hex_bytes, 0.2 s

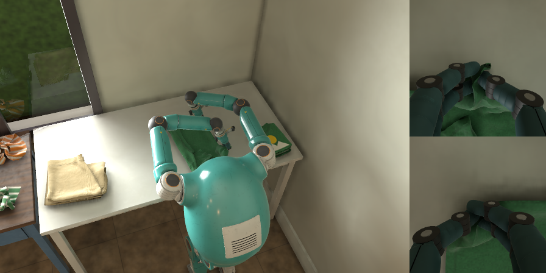R 34 1560 1466, 27 95 14, 47 0 -89, 0, tips 0 -6 145, 12 -4 143, -12 6 148. L 184 1525 1242, 34 93 15, 41 0 -91, 0, tips 0 7 145, 12 -5 148, -12 -6 146. Base. Camera 1608, 3 76 65, 100 -4 0

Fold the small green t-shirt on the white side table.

7FC7FF7FD80080F7F1FFF8008008008008008008008008007F58037FA7FD80F7FFFF7800800800800800800800800800800800800
